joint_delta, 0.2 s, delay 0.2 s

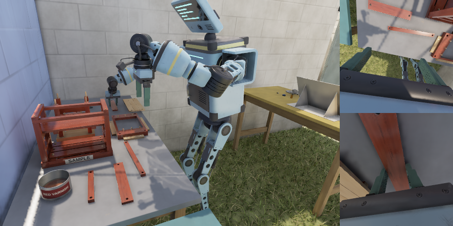R joints 78 39 -89 41 72 -71 98, 555 -515 843, -1 -27 -96, 100 0 -1, 42. L joints 93 43 -59 78 79 -115 31, 528 342 1158, 0 0 -100, 0 -100 0, 110. Torso joints 511. Base. Camera 718 1080 1402, -36 -86 -37, -93 37 4

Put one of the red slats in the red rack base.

R538530509666472412617490 L500500500499500500499500 B500500500
